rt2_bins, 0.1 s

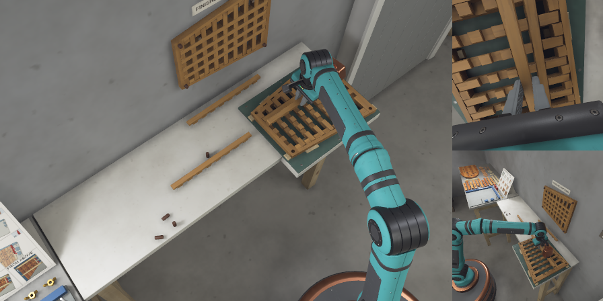R 730 -371 76, 12 -1 -99, 99 -12 12, 17. Camera 268 433 1419, 33 -32 -89, -70 -71 -1

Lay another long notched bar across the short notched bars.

0 128 127 125 128 127 128 254
